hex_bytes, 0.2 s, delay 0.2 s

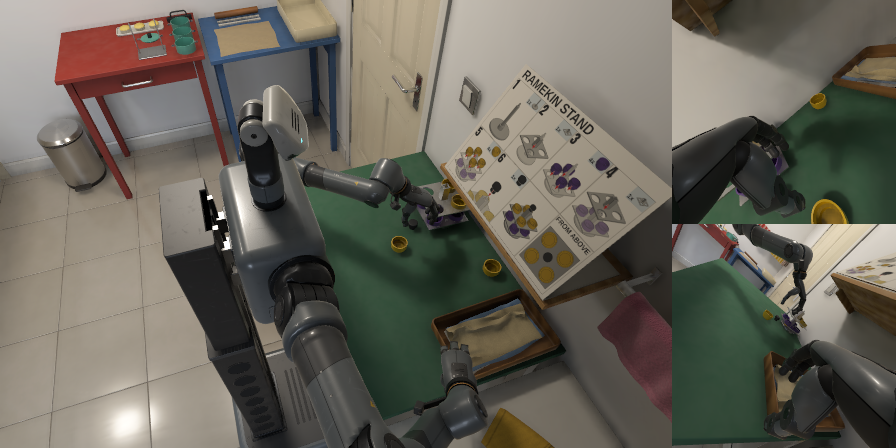R 260 1052 411, 14 96 23, 10 -25 96, 58, tips 17 10 124, 27 84 125, 6 84 124, -16 84 121. L 239 1027 871, 4 100 -6, -98 2 -18, 62, tips 17 -7 124, 27 -86 125, 6 -86 125, -16 -87 121. Base. Camera 1148, -1 77 64, 100 1 0

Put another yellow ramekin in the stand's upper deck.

8008008008008008006548008008008008008008008008008008008008018BD8AE8057CF6CB53B8008008008008008008007E7800800800800800800800
